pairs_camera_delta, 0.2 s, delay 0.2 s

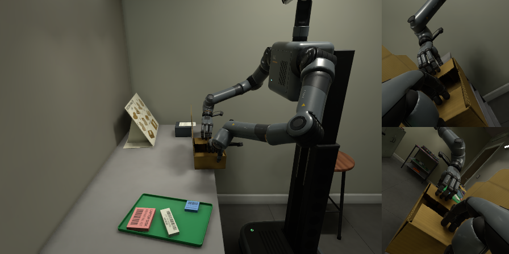R 106 64 1440, -5 100 2, -13 1 -99, 52, tips 17 12 124, 27 81 125, 6 81 125, -16 81 121. L 134 145 1237, -2 80 60, 15 60 -79, 51, tips 17 -13 123, 27 -80 125, 6 -81 124, -16 -81 121. Base. Camera 1462, -2 -94 -35

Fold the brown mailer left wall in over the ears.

R: position x=+0 y=+10 z=+8 rotation rx=+1.8 ry=+0.7 rz=-0.8 grip=-3 thumb thumb_x=+0 thumb_y=+0 thumb_z=+0 index index_x=+0 index_y=-1 index_z=+0 middle middle_x=+0 middle_y=-6 middle_z=+2 ring ring_x=+0 ring_y=+0 ring_z=+0 | L: position x=-3 y=+4 z=+2 rotation rx=-4.9 ry=+1.1 rz=-0.4 grip=+1 thumb thumb_x=+0 thumb_y=+1 thumb_z=+0 index index_x=+0 index_y=-2 index_z=+0 middle middle_x=+0 middle_y=+0 middle_z=+0 ring ring_x=+0 ring_y=-1 ring_z=+0 | base forward=+0 left=+0 turn_left=+0.0
